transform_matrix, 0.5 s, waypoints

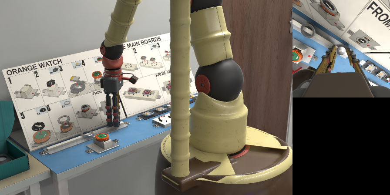R 577 -7 36, 1 0 -100, 63 -78 0, 39. Camera -753 829 721, 75 -56 -36, -60 -80 -2
matrix: 0.775 0.631 0.006 0.577 0.631 -0.775 0.002 -0.007 0.006 0.003 -1.000 0.036; gripper: 0.039

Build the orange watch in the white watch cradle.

matrix: 0.776 0.631 0.007 0.577 0.631 -0.776 0.002 -0.007 0.007 0.003 -1.000 0.034; gripper: 0.028
